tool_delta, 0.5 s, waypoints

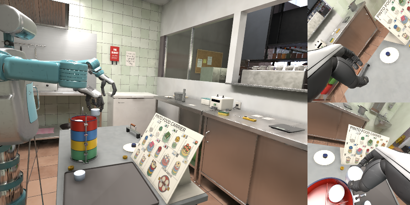R -297 208 942, 4 97 24, 99 0 -17, 27, tips 15 17 124, 15 74 125, 7 44 63. L -300 162 1219, 0 100 0, -99 0 -17, 34, tips 15 -22 124, 21 -71 125, 4 -71 125. Base. Camera 1279, 1 16 99, 100 -6 0

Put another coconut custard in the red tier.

R565428483496499517485t501511498i501489498m500500500 L500500500500500500501t500500500i500500500m500500500 B500500500
